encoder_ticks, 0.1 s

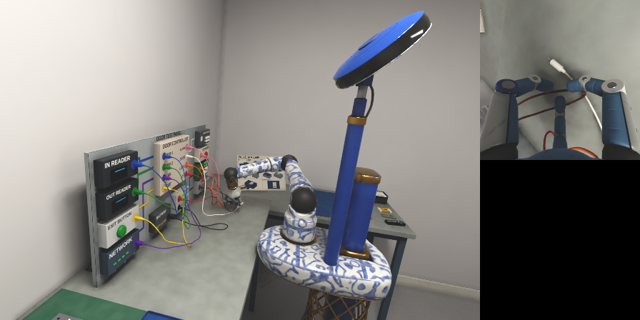R joints 82 76 81 113 74 -94 125, 426 -333 49, -4 -52 -85, 6 85 -53, 23, tips 0 -20 133, 17 10 133, -17 10 133. Torso joints 576. Base. Camera 137 1055 663, 19 -95 -24, -97 -22 8
2982,2910,2968,3331,2885,977,3466,23,0,-20,133,17,10,133,-17,10,133,576,0,0,2048

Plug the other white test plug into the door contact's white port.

2991,2914,2958,3329,2874,990,3457,23,0,-20,133,17,10,133,-17,10,133,576,0,0,2048
